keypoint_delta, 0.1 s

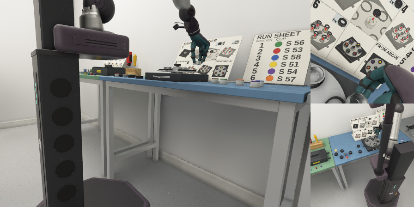R 220 -69 961, 0 100 0, 81 0 59, 32, tips 15 22 124, 24 69 125, 6 69 125, -10 42 56, -22 41 51. Base. Camera 861, 1 17 98, 100 -3 0

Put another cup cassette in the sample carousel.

R477508511511500508487500491t502526492i498485496m500488496r499500500l500500500 B500500500
